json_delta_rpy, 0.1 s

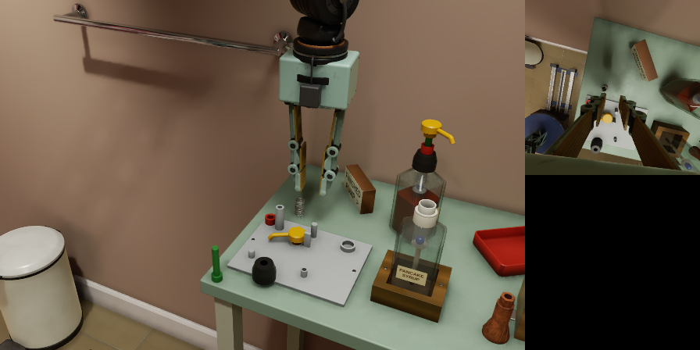R 601 764 93, 0 -1 -100, 99 10 0, 34. Camera 872 -13 600, -37 77 -52, 90 43 0

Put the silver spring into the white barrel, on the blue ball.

{"arm": {"position": {"x": -7.2, "y": 3.7, "z": -4.9}, "rotation": {"roll": 0.2, "pitch": -0.1, "yaw": -0.3}}}
